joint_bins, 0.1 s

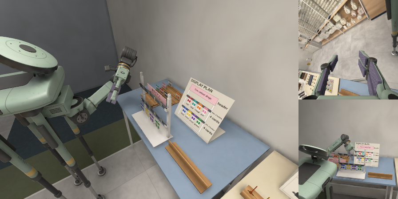R joints -32 102 43 97 26 89 86, 477 -240 389, -54 -64 -55, -19 73 -65, 59. Torso joints 600. Base. Camera 499 -782 747, 22 77 -60, 95 -32 -7

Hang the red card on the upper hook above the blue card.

119 126 126 133 134 136 131 126 128 128 128 128
